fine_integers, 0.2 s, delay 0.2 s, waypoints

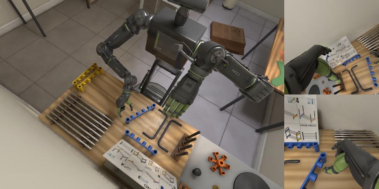R 476 -14 100, 20 49 -85, 93 -36 1, 50, tips 15 3 124, 16 91 125, 6 44 74, -10 40 66, -21 39 60. L 452 193 517, 0 0 -100, -100 0 0, 96, tips 15 12 123, 21 -106 124, 4 -106 125, -13 -107 122, -28 -104 102. Base. Camera 758 176 1037, -43 -17 -89, -55 83 11
47601,-1386,10047,-22673,-15692,-6640,4956,1532,260,12428,1561,9082,12514,623,4350,7415,-1007,4026,6615,-2147,3909,5950,45233,19315,51704,22204,-22193,-18,9600,1505,1200,12308,2109,-10564,12424,399,-10618,12530,-1253,-10691,12154,-2813,-10436,10222,0,0,0

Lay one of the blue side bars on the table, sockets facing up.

47538,625,8765,-22610,-15165,-7051,4938,1525,262,12428,1565,9102,12513,623,4275,7424,-948,3991,6614,-2084,3902,5969,45231,19352,51688,22210,-22196,-11,9600,1505,1200,12308,2108,-10564,12424,399,-10618,12530,-1253,-10691,12154,-2813,-10436,10222,-54,38,-2
